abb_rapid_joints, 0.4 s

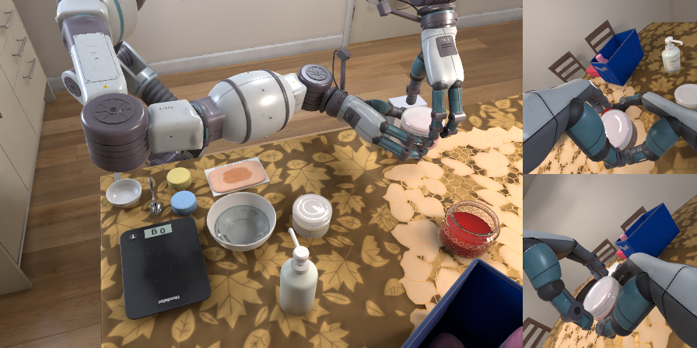R joints -63 138 89 105 2 -71 172, 952 -128 194, 85 46 -26, 49 -87 2, 77, tips 21 8 153, 30 104 154, 5 105 154. L joints 128 10 -76 58 84 -67 -2, 956 -123 239, 1 1 -100, -66 75 0, 97, tips 21 1 153, 30 -117 155, 6 -117 154. Torso joints 285. Camera 1009 -897 768, -36 61 -71, 87 49 -1
T_ROB_R: MoveAbsJ [-62.8,137.7,88.7,104.6,2.2,-71.2,171.6], vmax, fine, tool0;
T_ROB_R: g_MoveTo 76.8;
T_ROB_R: Set_thumb [21.3,7.5,153.3];
T_ROB_R: Set_index [30.0,104.5,154.4];
T_ROB_R: Set_middle [5.5,105.0,154.3];
T_ROB_L: MoveAbsJ [128.2,10.4,-75.7,57.6,84.5,-66.9,-2.5], vmax, fine, tool0;
T_ROB_L: g_MoveTo 97.0;
T_ROB_L: Set_thumb [21.3,0.6,153.3];
T_ROB_L: Set_index [29.8,-116.7,154.7];
T_ROB_L: Set_middle [5.8,-116.9,154.5];
Set_torso [285.5];

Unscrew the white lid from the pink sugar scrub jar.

T_ROB_R: MoveAbsJ [-62.5,137.6,88.9,104.7,2.4,-71.3,171.4], vmax, fine, tool0;
T_ROB_R: g_MoveTo 62.3;
T_ROB_R: Set_thumb [26.3,49.5,147.3];
T_ROB_R: Set_index [29.0,78.5,151.4];
T_ROB_R: Set_middle [6.5,90.0,152.3];
T_ROB_L: MoveAbsJ [127.7,9.1,-74.0,53.2,90.7,-68.4,-15.6], vmax, fine, tool0;
T_ROB_L: g_MoveTo 82.6;
T_ROB_L: Set_thumb [21.4,-7.1,153.3];
T_ROB_L: Set_index [29.8,-110.5,154.7];
T_ROB_L: Set_middle [5.9,-109.9,154.4];
Set_torso [283.5];
